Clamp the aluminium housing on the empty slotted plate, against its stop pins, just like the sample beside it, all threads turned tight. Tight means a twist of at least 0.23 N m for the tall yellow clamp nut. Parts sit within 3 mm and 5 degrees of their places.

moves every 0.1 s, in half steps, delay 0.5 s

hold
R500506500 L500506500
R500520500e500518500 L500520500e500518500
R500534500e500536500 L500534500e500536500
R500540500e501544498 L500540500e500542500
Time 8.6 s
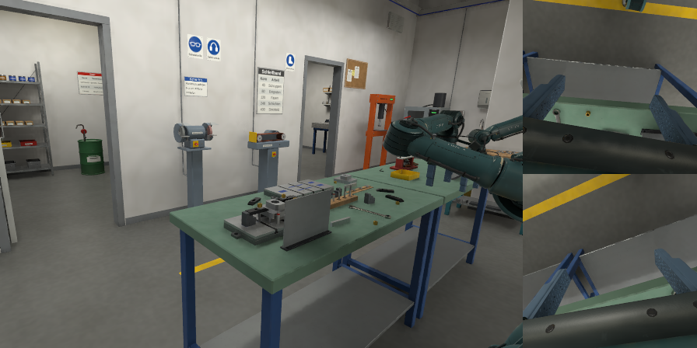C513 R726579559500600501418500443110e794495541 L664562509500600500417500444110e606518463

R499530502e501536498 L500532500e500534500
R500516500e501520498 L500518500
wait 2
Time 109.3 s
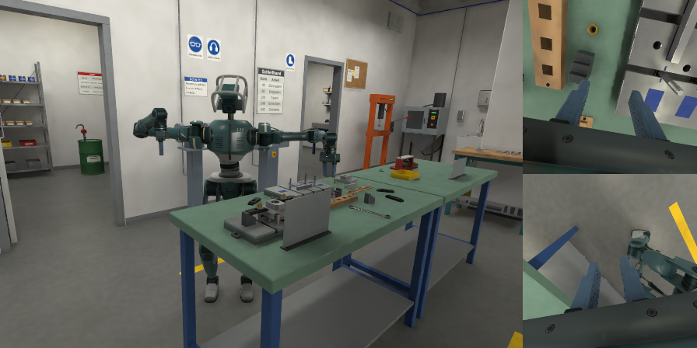C513 R372570656500600500469500595026e325543709 L605597668504600494437507578052e591547745

L500502500
hold
L500504500
L499524502500498500500
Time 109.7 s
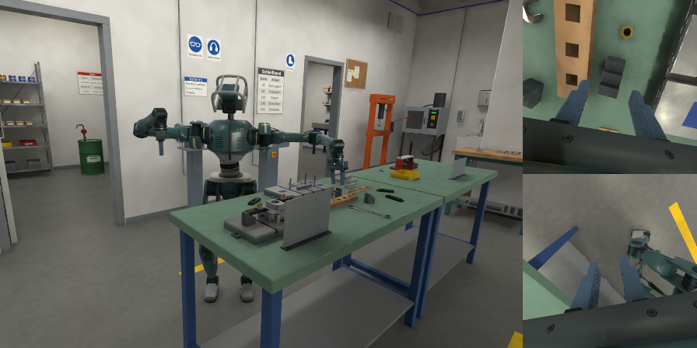C513 R372570656500600500469500595026e325543709 L616607658508599490440513579052e592549737

L499546502
L501554498
L503552495
L502532497
L503512499
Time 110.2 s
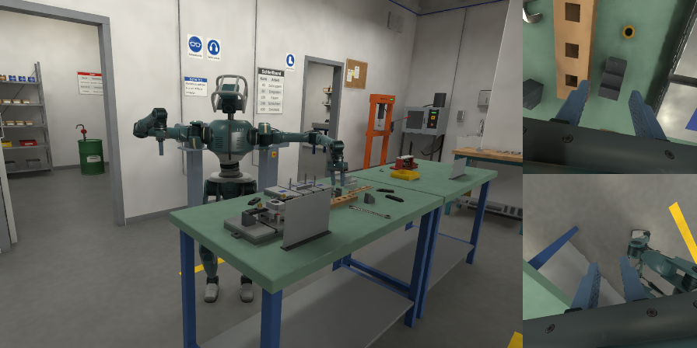C513 R372570656500600500469500595026e325543709 L616608658509599489440514579052e592549737

hold
L500500500501500498460
L498500499501500498460
L498500499500500500460
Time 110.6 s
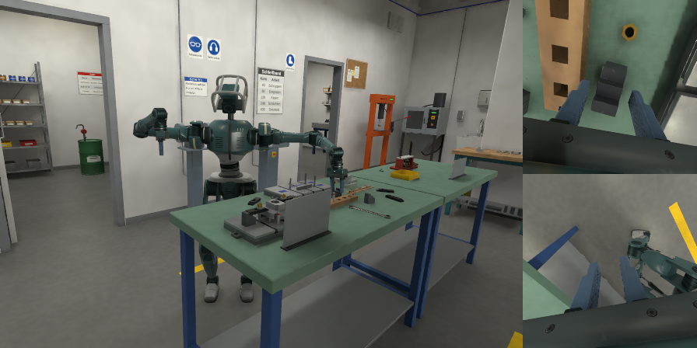C513 R372570656500600500469500595026e325543709 L616616658509599490440514579052e592550735

hold
L502500501500500500460
L502500501500500500460
hold
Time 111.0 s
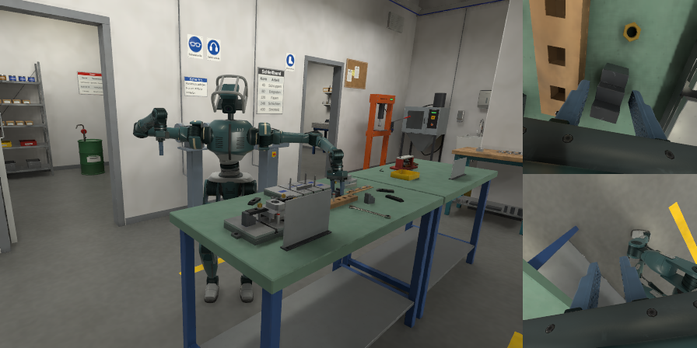C513 R372570656500600500469500595026e325543709 L616619658509599490440514579052e592550735

L501500498
hold
hold
L501476498
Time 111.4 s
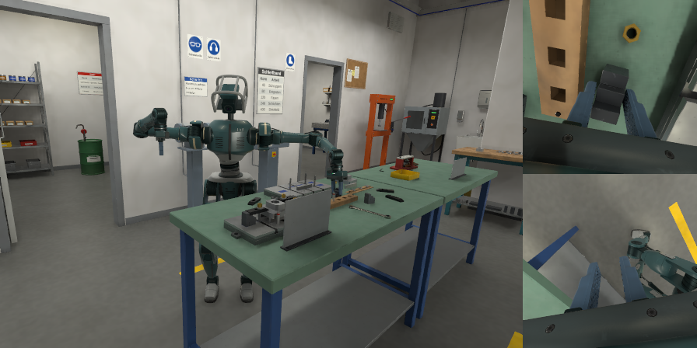C513 R372570656500600500469500595026e325543709 L616619658509599490440514579033e592550735

L500446500
L498410503
L492386512500498500500
L479388532501498503500
L465406556504498505500e498492547
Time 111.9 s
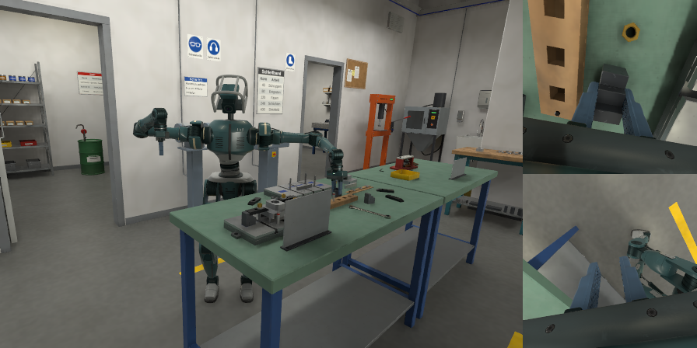C513 R372570656500600500469500595026e325543709 L616619658509599490440513579030e592550735

L449438581506498506500e491494568
L437468595506496506500e483498587
L432490604507496507500
L431500605506496509500
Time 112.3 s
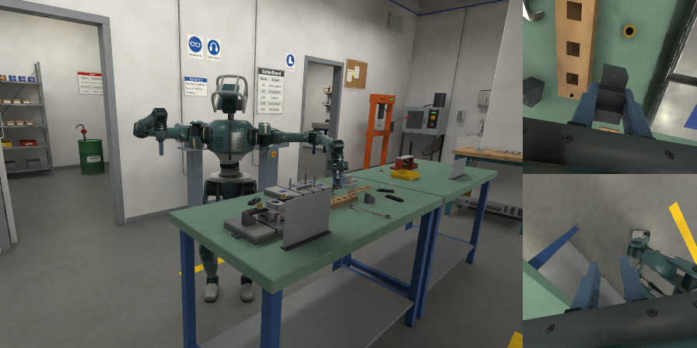C513 R372570656500600500469500595026e325543708 L615603659509599490439514578030e592549737

L429506604506496509500
L431516601507494507500
L443542582506496506500e456500574
L459566559504498505500e464506555
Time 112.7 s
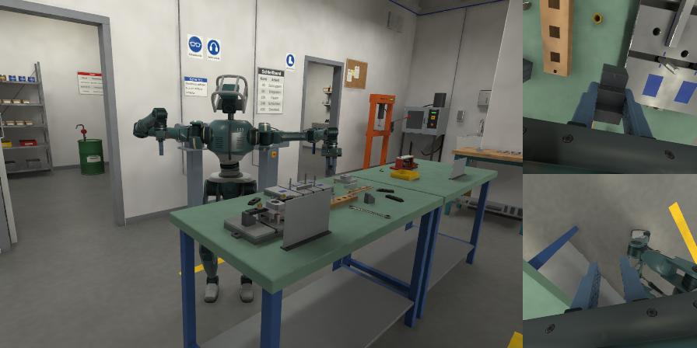C513 R372570656500600500469500595026e325543708 L606589674506600493437509577030e590547751

L476570532
L491556513
L497530505502500501500
L499508502
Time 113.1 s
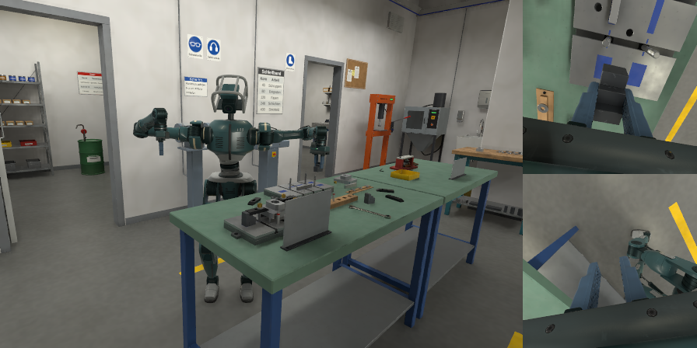C513 R372570656500600500469500595026e325543708 L592591696501600497434503575030e582546771

hold
hold
L498508499499498502500
L498520499
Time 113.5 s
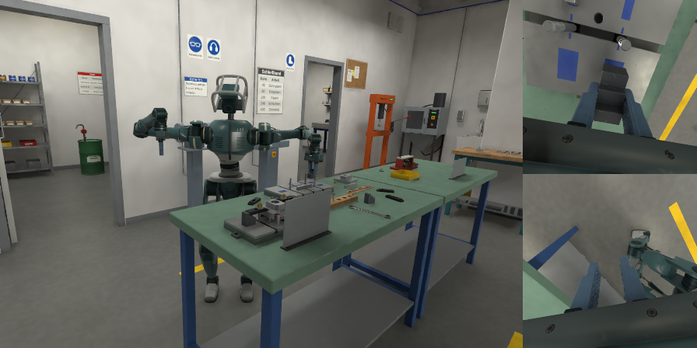C513 R372570656500600500469500595026e325543709 L587604704499600499434500575030e577546779

L498522499
L500516500
L500508500
hold
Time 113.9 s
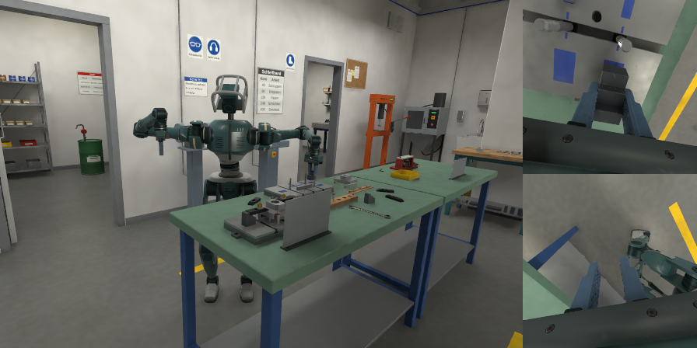C513 R372570656500600500469500595026e325543709 L587606705499600500434499575030e577546779

hold
L500498500
hold
hold
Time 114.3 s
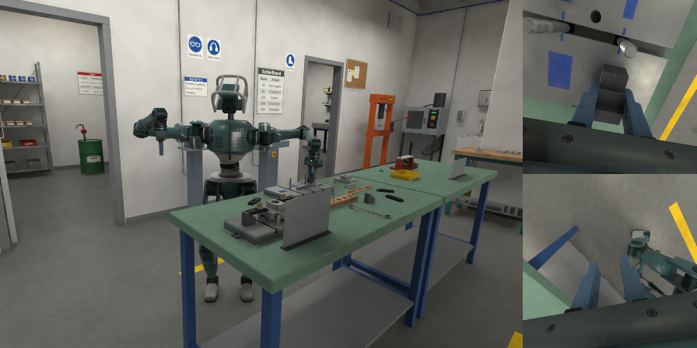C513 R372570656500600500469500595026e325543709 L586610704498600499433499574030e578546779

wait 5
L500498500500500500514
L500500500
L500504500
hold
hold
hold
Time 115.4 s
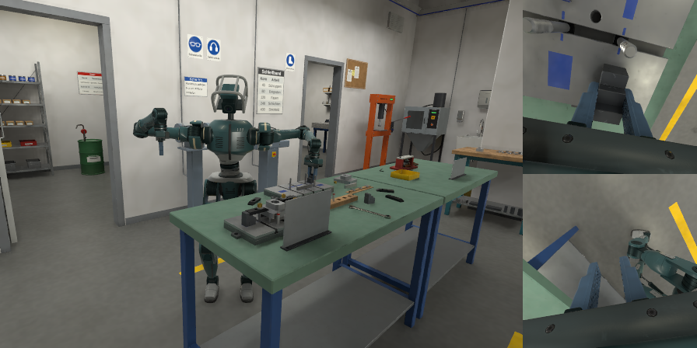C513 R372570656500600500469500595026e325543709 L586610704498600499433499574030e578546779

L499476502
L500448500
L503424488
L508420467500500500486e523504469
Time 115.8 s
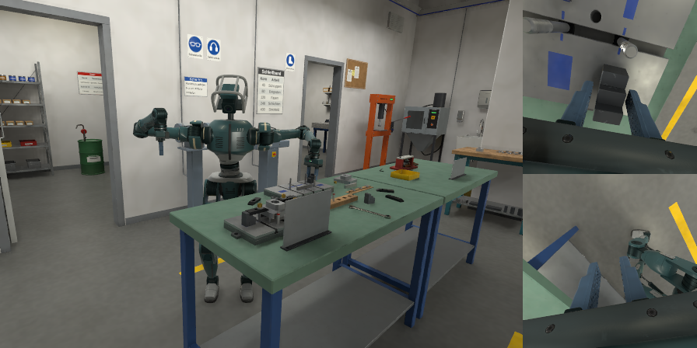C513 R372570656500600500469500595026e325543709 L586611704498600499433499574044e578545779

L513442432e543506435
L522474402e555504402
L525496382e554506385
L526506376e545512377
